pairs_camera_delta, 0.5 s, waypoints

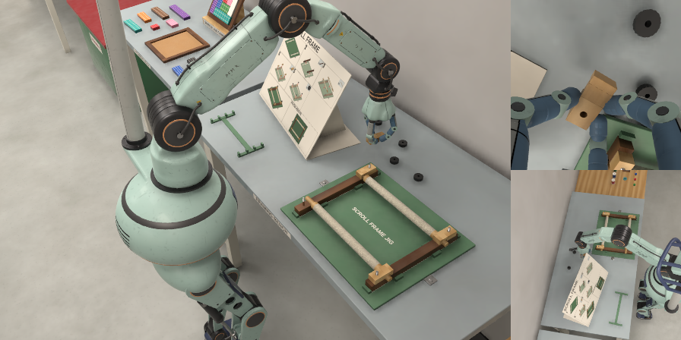R 369 -99 1542, 10 74 66, 38 59 -72, 20, tips 0 -25 146, 11 10 143, -11 10 143. Base. Camera 1047, -10 -74 -66

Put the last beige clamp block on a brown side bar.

position x=-99 y=+48 z=-91 rotation rx=+1.5 ry=-3.7 rz=-2.0 grip=-15 thumb thumb_x=+0 thumb_y=+13 thumb_z=-5 index index_x=+1 index_y=-9 index_z=-2 middle middle_x=-2 middle_y=-9 middle_z=-2 | base forward=+0 left=+0 turn_left=+0.0
